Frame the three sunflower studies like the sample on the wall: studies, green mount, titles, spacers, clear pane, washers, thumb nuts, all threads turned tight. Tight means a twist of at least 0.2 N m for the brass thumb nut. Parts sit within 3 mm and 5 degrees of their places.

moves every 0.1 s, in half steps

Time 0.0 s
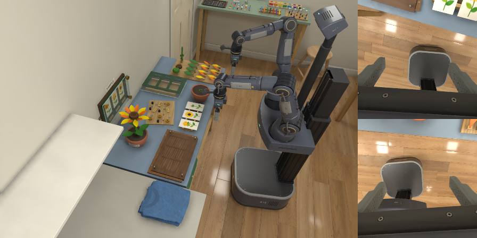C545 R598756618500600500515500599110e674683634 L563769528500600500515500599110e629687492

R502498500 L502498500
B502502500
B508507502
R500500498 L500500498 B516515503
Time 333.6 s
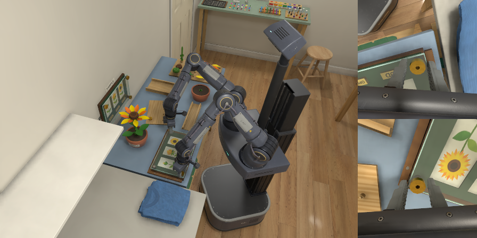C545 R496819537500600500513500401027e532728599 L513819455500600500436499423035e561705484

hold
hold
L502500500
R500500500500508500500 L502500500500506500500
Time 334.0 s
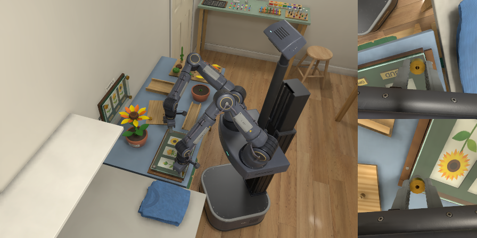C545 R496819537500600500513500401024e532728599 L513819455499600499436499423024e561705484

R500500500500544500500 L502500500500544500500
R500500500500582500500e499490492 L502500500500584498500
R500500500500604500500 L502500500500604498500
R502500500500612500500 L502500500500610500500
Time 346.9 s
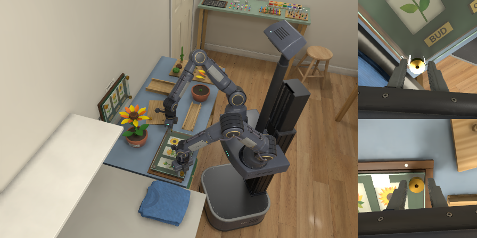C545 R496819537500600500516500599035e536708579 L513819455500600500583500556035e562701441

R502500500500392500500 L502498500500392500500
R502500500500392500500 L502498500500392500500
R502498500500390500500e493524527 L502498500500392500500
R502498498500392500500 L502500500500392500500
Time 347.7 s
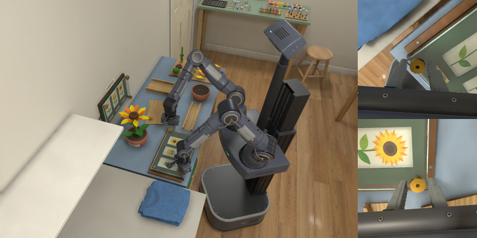C545 R496819537500600500403500525035e534716590 L513819455500600500452500588035e562699459

R502500500500392500500 L502500500500392500500
R502498500500390500500 L502498500500392500500
R502498498500392500500e494526519 L502498500500394502500
R502498498500390500500 L502498500500390502500
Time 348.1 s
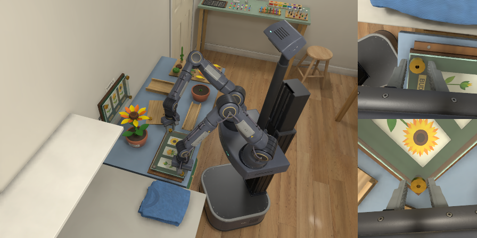C545 R496819537500600500414501450035e533721594 L513819455500600500404500529035e561700468

R500498500500414502500 L502500498500414500500e494512546
R500498500500456502500 L502500498500458500500
L502498498500490500500
L502498498
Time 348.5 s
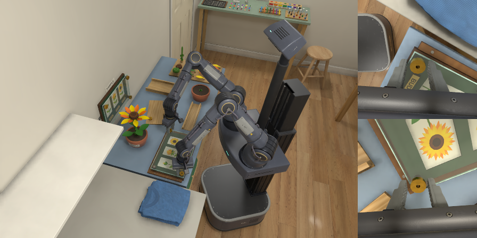C545 R496819537500600500439500420035e532723595 L513819455500600500400500490035e561701474

hold
R502498500500502500465 L502500500500500500465
hold
hold
hold
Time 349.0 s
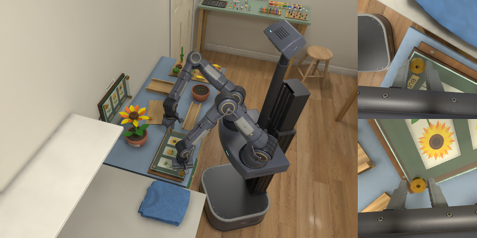C545 R496819537500600500439500421035e532723595 L513819455500600500401500490025e561701474

hold
L502498498
R502500500500524500500 L502498498500524500500
R502500500500566500500 L502498498500564500500
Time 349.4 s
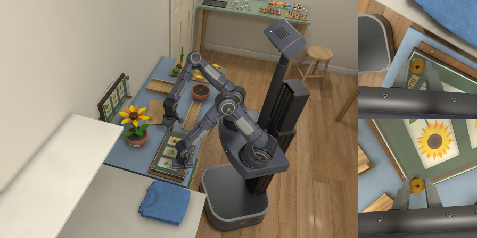C545 R496819537500600500434500425024e532723595 L513819455500600500400500496024e561701473

R502500500500600500500e502486486 L502498498500596500500
R502500500500614500500 L502498498500606500500
R502500500500614500500 L500498498500606500500
R502500500500614500500 L500498498500608500500
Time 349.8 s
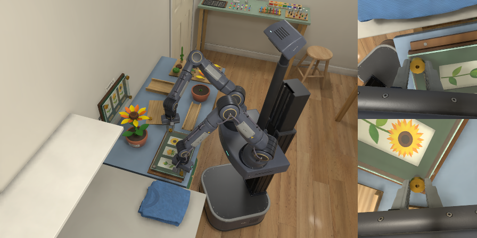C545 R496819537500600500400500490024e533718592 L513819455500600500422500563024e561699464

R502500500500614500500e500484480 L500498498500608500500
R502498500500614500500 L500498498500606500500
R502498500500614500500 L500498498500606500500
R500498500500612500500 L500498500500606500500
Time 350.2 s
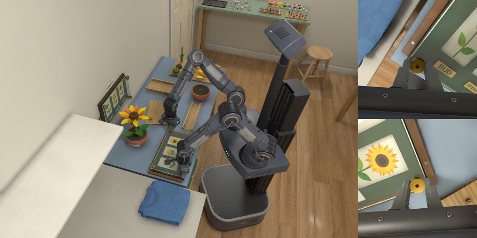C545 R496819537500600500425500566024e534714587 L513819455500600500488500599024e562699455

R500498500500614500500 L500498500500608500500
R500498500500612500500e503486478 L500498500500608500500
R500498500500614500500 L500498500500608500500
R500498500500614500500 L500498500500608500500
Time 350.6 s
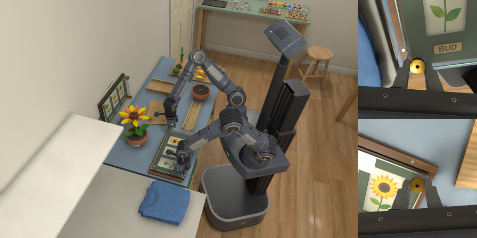C545 R496819537500600500495500600024e535710582 L513819455500600500561500579024e562700445

R500498500500614500500 L500498500500608500500
R500498500500614500500 L500498500500608500500
R500498502500616500500e503486472 L500498500500608500500
R500498502500614500500 L500498500500608500500
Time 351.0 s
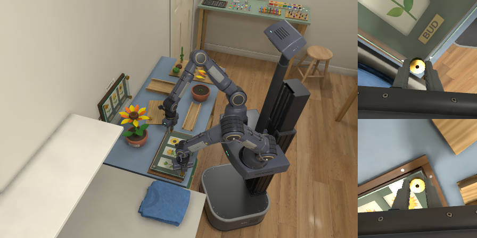C545 R496819536500600500570500571024e537706576 L513819455500600500599500513024e562702437

R502498502500612500500 L502498500500604500500
R502498502500612500500 L502498500500606500500
R502498502500590500500e503490476 L502498500500586500500
R502498502502546500500 L502498500500542500500
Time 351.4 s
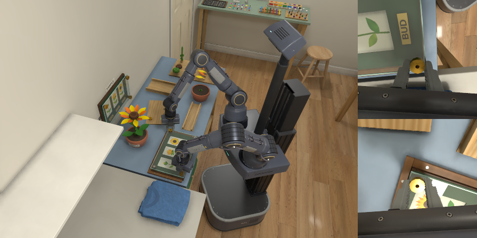C545 R496819536500600500600500505025e538703570 L513819455500600500584500446024e562705430

hold
R502498500500504500500 L502498502500504500500
hold
hold
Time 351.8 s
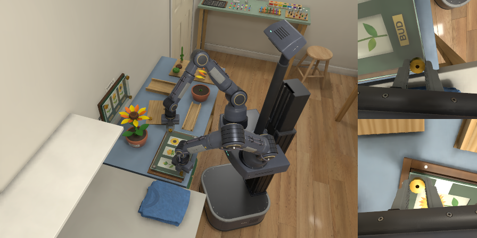C545 R496819537500600500600500499025e538703569 L513819455500600500582500442024e562705430

R502498500500538500500
R502498500500570500500
R502498500500556500500
R502498500500522500500
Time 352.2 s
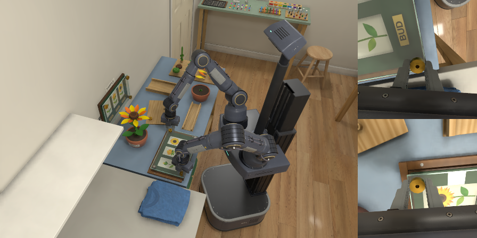C545 R496819537500600500594500467026e538701566 L513819455500600500581500442024e562705430

hold
hold
R502498500500528500500
R502498500500554500500e502498486
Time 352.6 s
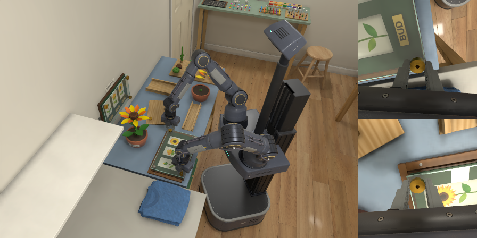C545 R496819537500600500592500460026e539701565 L513819455500600500581500442024e562705430

R502498500500568500500
R502498500500562500500e507492459
R500498500500538502500
R500498500502516502500
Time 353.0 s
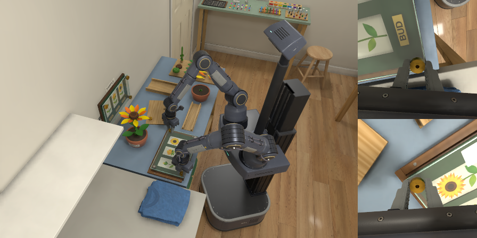C545 R496819537500600500568500427025e540699559 L513819455500600500581500442024e562705430

hold
R500498500500502500500
hold
R502498500500508500500
R502498500500538500500e505496462
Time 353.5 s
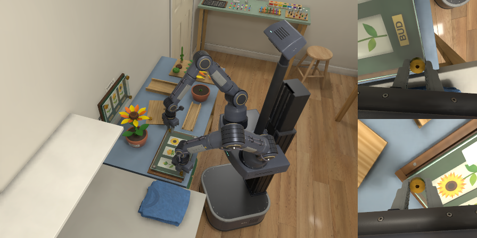C545 R496819537500600500566500425025e540699559 L513819455500600500581500442024e562705430

R502498500500566500500e512492433
R500498500500552502500
R500498500500522502500
R502498502
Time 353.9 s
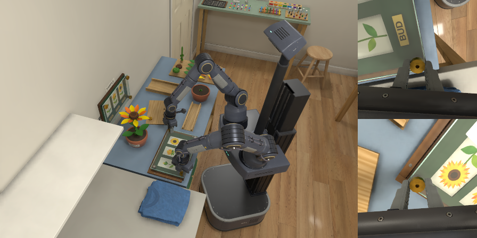C545 R496819536500600500539500408026e542698550 L513819455500600500581500442024e562705430

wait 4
R504500502
hold
hold
R504500502500526498500e506502450
R504500502500554498500e516506405
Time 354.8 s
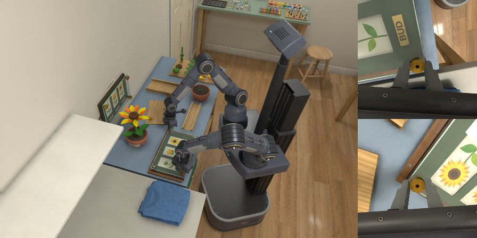C545 R496819537500600499533499406026e543698547 L513819455500600500581500442024e562705430

R504500502502566500500e521516382 L502498500
R502500502502564500500e520526386
R500500502502540500500
Re504514466
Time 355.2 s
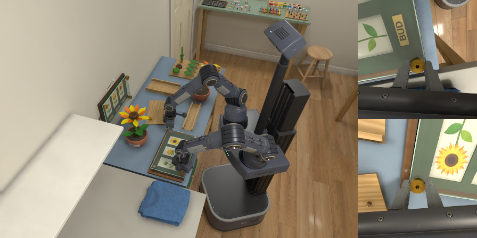C545 R496819537500600500494500400025e547701527 L513819455500600500581500442024e562705430

hold
hold
R500500502500502502510
hold
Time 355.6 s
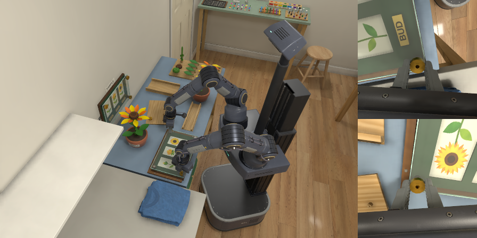C545 R496819537500600500492500400025e547701526 L513819455500600500581500442024e562705430

hold
hold
hold
hold
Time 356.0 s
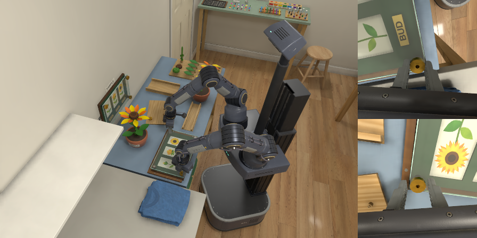C545 R496819537500600500492500400035e547702526 L513819455500600500581500442024e562705430

R502498500500494500500
R502498500500458500500e500506486
R502498500500416500500e499504492
R502498500500396500500
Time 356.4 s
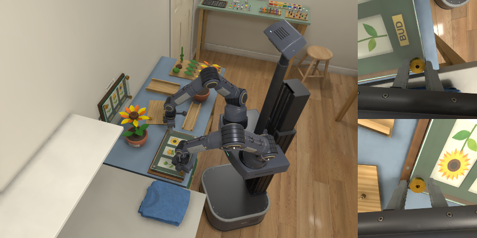C545 R496819537500600500521500402035e547702525 L513819455500600500581500442024e562705430

R502500502500392500500
R502498502500392500500
R502498500500392500500
R502498500500392500500
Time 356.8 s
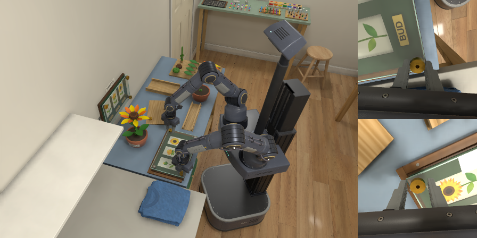C545 R496819537500600500584500446035e545699534 L513819455500600500581500442024e562705430

R500500500500400500500
R500498500500436500500
R502498500
R502498500500496500500
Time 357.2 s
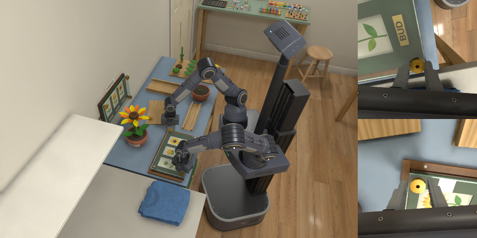C545 R496819537500600500600500491035e544698539 L513819455500600500581500442024e562705430

hold
hold
R504500500500500500465
hold
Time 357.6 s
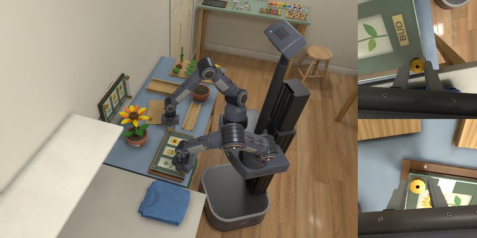C545 R496819537500600500600500492035e544698539 L513819455500600500581500442024e562705430

hold
hold
hold
hold
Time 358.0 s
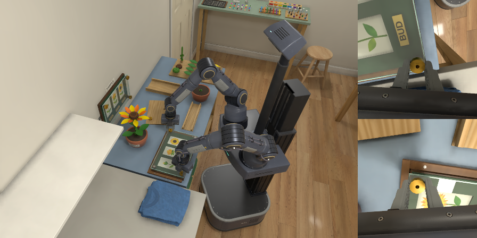C545 R496819537500600500600500492025e544698539 L513819455500600500581500442024e562705430

R502498500500508502500
R502498500500538502500
R502498500500566500500
R500498500500552500500
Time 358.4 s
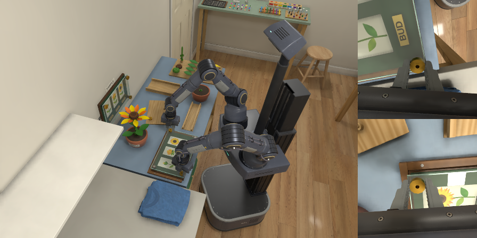C545 R496819537500600500593500463027e545699536 L513819455500600500581500442024e562705430

R500498500
hold
hold
hold
R502498502500528500500
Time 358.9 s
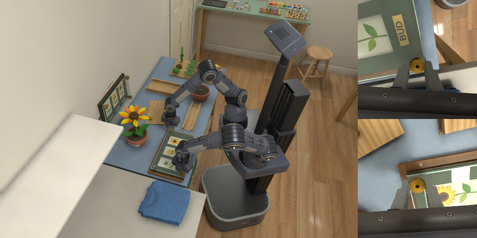C545 R496819537500600500591500458026e545699535 L513819455500600500581500442024e562705430

R502498502500554500500
R500498500500566500500
R500498500500562502500
R500498500500542502500
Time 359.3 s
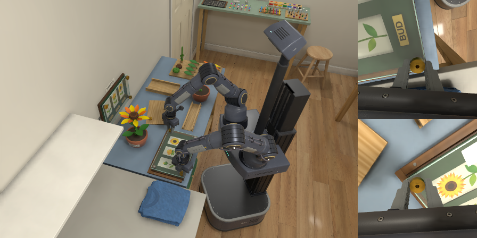C545 R496819537500600500565500424026e546700530 L513819455500600500581500442024e562705430

hold
hold
hold
R500500502500502500510 L502498500500500500511
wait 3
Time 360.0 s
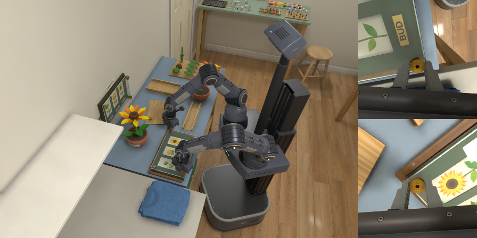C545 R496819537500600500562500422025e546701529 L513819455500600500581500442025e562705430

hold
hold
R504488502500498500500 L502486500500496502500
R503468506500494500500 L504468499500490502500
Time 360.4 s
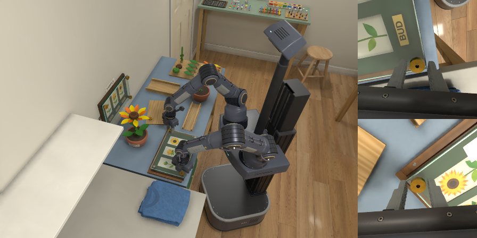C545 R496819537500600500562500422035e546700529 L513818455500600500582500442035e563704430

R499462522500476500500 L507460495500470500500
R494474546500450500500 L507470491500442500500
R482490562500430500500 L508484487500420500500
R470498563500422500500 L510492487500414500500e507482525
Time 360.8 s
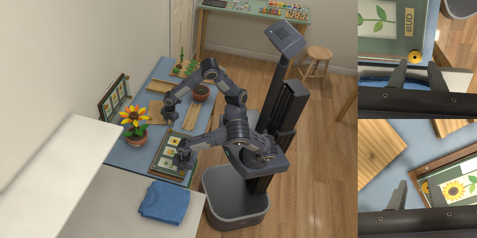C545 R495813543500600500579500439035e547697538 L514813453499600500595501468035e567700431

R457500555500418500500 L510494485500412500500
R448500548500418500500 L510494485500412500500
R442502545500418500500 L510494483500412500500
R440502543500418500500 L510492483500412500500
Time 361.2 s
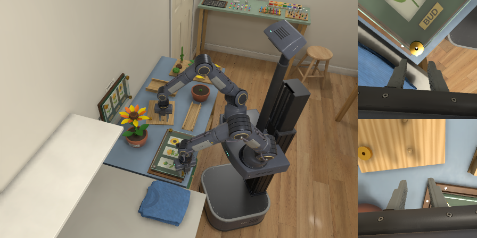C545 R483814555500600500600500500035e539700550 L516812450500600500593500538035e569696436

R439502541500420500500 L510494485500414500500
R439500541500420502500 L510494485500414500500
R439502539500422502500 L510494485500414500500
R441504539500424500500 L510494485500414500500
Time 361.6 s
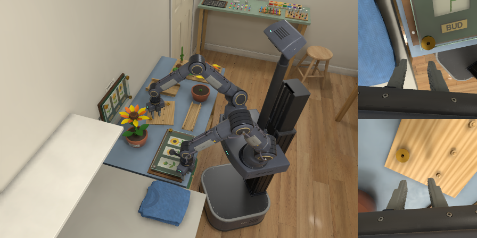C545 R470814564500600500584500555035e532707560 L517810446500600500553500585035e571694440

R449508534500432500500 L510494483500412500500
R463512526500448500500 L510494485500412500500
R478510513500468502500 L510494485500412500500
R491506505 L510494483500414502500
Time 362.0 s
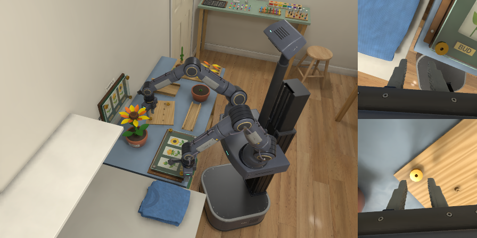C545 R462817570500600500557500582035e527715566 L519809443500600500492500600035e572692444

L510494483500412502500
R502498498500500500500 L510494485502414500500
L512494485502414500500
L512494483500412500500e498498532
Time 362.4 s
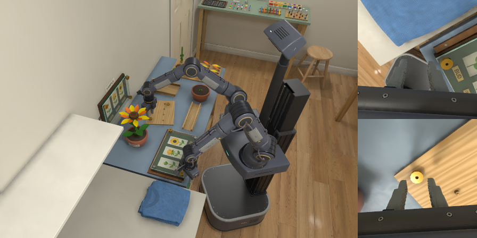C545 R461817570500600500556500583035e527715566 L521808440500600500434500575035e573691449

R502498500 L510494483500412500500
L510494485500414500500
L510494483500412500500
L510494485500416500500
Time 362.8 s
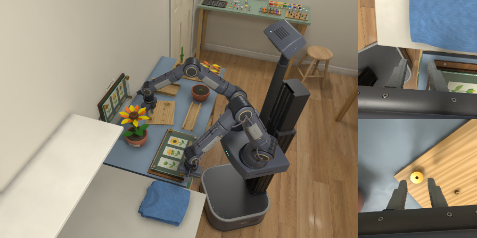C545 R461817570500600500556500583035e527715566 L523807436500600500402500521035e572691455

L510496485500414500500
L510496485500414500500
L510494483500412500500
L510494483500414500500
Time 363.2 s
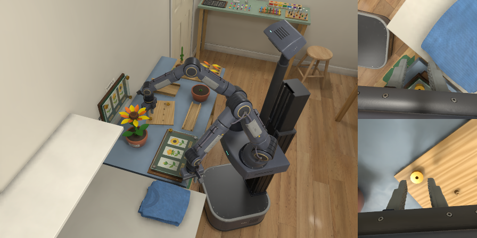C545 R461817570500600500556500583035e527715566 L524806433500600500409500459035e571691461

L510494485500416500500
L510494485500418500500
L510496487500430500500
L507498489500448500500
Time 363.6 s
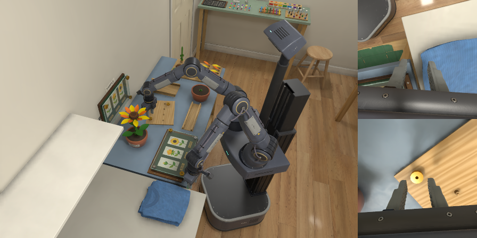C545 R461817570500600500556500583035e527715566 L526805430500600500446500416035e570693466

L505498495500468500500
hold
hold
L502498498
hold
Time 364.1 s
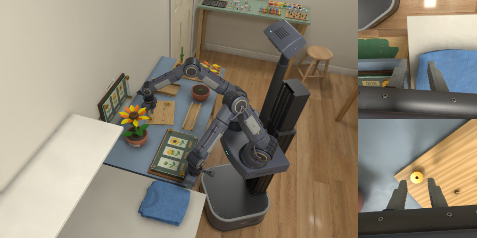C545 R461817570500600500556500583035e527715566 L526805429500600500459500409035e569693468

hold
hold
R502498498
R502496496
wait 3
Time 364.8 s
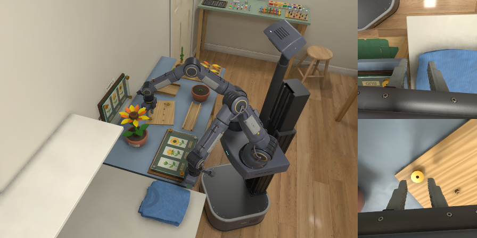C545 R461817570500600500556500583035e527715566 L526805429500600500458500409035e569693467

R502522500
R502544500
R502550500
R502534500
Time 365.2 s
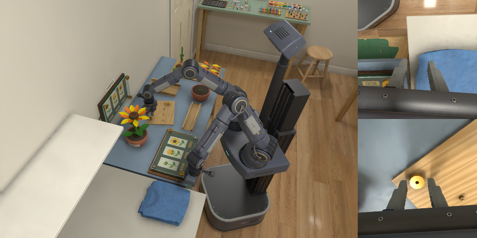C545 R461824570500600500556500583035e525719566 L526805429500600500458500409035e569693467

R502518498
hold
hold
R502498500500500500465
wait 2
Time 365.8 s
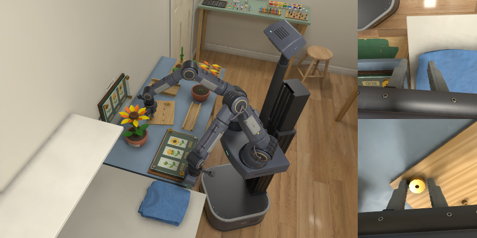C545 R461826570500600500556500583035e524720566 L526805429500600500458500409035e569693467

hold
hold
hold
hold
hold
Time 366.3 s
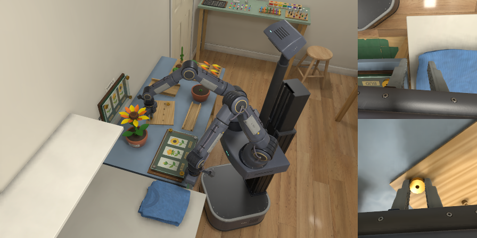C545 R461826570500600500556500583024e524720566 L526805429500600500458500409035e569693467

R502476498
R502450498
R502420498
R502402500
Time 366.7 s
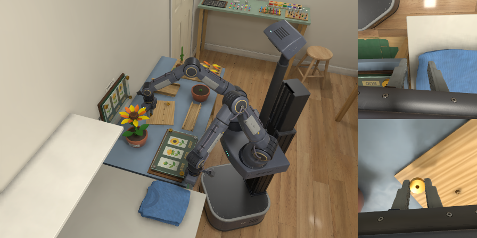C545 R461815569500600500556500583024e527715566 L526805429500600500458500409035e569693467

R502388500
R502382500
R502380500
R502384498
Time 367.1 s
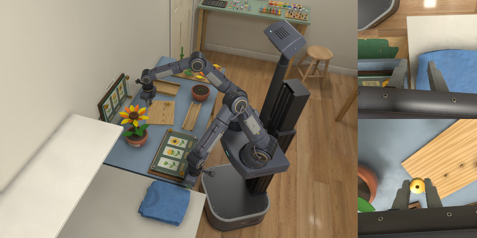C545 R461791570500600500556500583024e534706566 L526805429500600500458500409035e569693467

R502382498
R502382498
R502382498500496500500
R501386490500488500500
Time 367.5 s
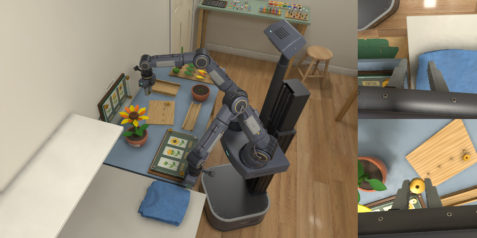C545 R461766569500600500554500584024e539701566 L526805429500600500458500409035e569693467

R507418463500460500500
R510450437500430500500
R512478423500414500500
R512492421500410500500
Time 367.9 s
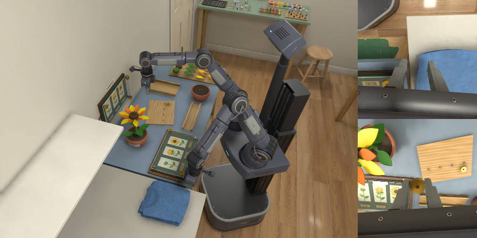C545 R463757556500600500507500600024e541699563 L526805429500600500458500409035e569693467

R512500421500410500500
R512500421500410500500
R512500421500410500500
R512500419500408500500
